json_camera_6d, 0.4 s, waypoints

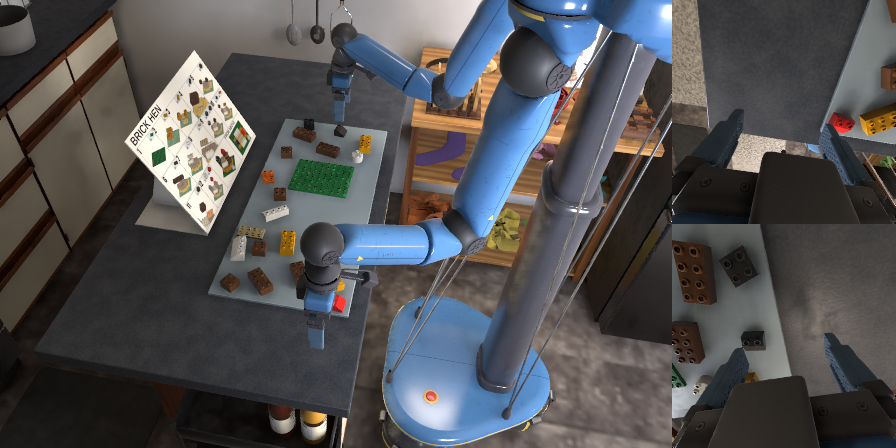R 19 -350 1668, -2 71 71, 19 -69 70, 94. L -28 192 1103, -2 71 71, 19 -69 70, 94. Base. Camera 1910, 2 -71 -71
{"right": {"position": [0.019, -0.350, 1.668], "rotation": [-0.982, -0.144, 0.120, 0.186, -0.691, 0.699], "gripper": 0.094}, "left": {"position": [-0.028, 0.192, 1.103], "rotation": [-0.982, -0.145, 0.119, 0.186, -0.691, 0.699], "gripper": 0.094}, "base": [0.000, 0.000, 0.000]}

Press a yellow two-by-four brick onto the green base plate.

{"right": {"position": [0.026, -0.342, 1.657], "rotation": [-0.984, -0.137, 0.114, 0.178, -0.692, 0.700], "gripper": 0.063}, "left": {"position": [-0.027, 0.193, 1.102], "rotation": [-0.982, -0.146, 0.118, 0.186, -0.691, 0.698], "gripper": 0.094}, "base": [0.000, 0.000, 0.000]}
